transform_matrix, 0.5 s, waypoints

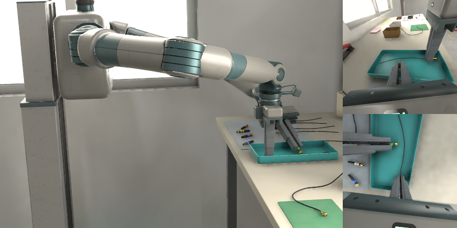R 622 -391 15, 0 0 -100, -1 -100 0, 3. L 724 -338 24, 21 -85 -48, -97 -24 0, 7. Camera 233 -1939 563, 6 97 -25, 100 -7 -3
right matrix: 1.000 -0.010 0.003 0.622 -0.010 -1.000 0.000 -0.391 0.003 0.000 -1.000 0.015; gripper: 0.003
left matrix: 0.118 -0.970 0.211 0.724 -0.466 -0.242 -0.851 -0.338 0.877 0.002 -0.481 0.024; gripper: 0.007

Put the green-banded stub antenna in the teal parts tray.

right matrix: 1.000 -0.011 0.002 0.622 -0.011 -1.000 0.000 -0.391 0.002 0.000 -1.000 0.016; gripper: 0.014
left gripper: 0.022
